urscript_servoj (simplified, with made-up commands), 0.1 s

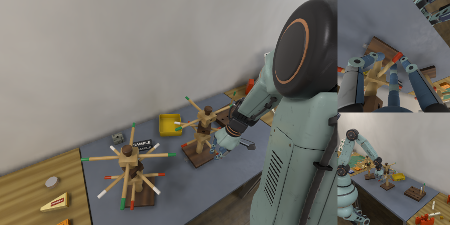R joints 40 11 131 -152 -35 19, 288 -197 145, 13 13 -98, -13 98 11, 30, tips 0 -32 146, 14 13 156, -15 9 156. Torso joints 273. Base. Head -29 42. Camera 46 170 730, 65 -35 -67, -48 -88 0
servoj([0.7068, 0.1947, 2.2783, -2.6446, -0.6037, 0.3245])
rq_move(202)
set_thumb([0.000, -0.032, 0.146])
set_index([0.014, 0.013, 0.156])
set_middle([-0.015, 0.009, 0.156])
set_torso([0.273])
set_base([0.000, 0.000, 0.0000])
set_head([-0.4986, 0.7376])

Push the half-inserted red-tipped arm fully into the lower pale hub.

servoj([0.7226, 0.1761, 2.3114, -2.6337, -0.5953, 0.2966])
set_thumb([0.000, -0.031, 0.146])
set_middle([-0.015, 0.008, 0.156])
set_base([0.000, 0.000, 0.0002])
set_head([-0.4960, 0.7381])
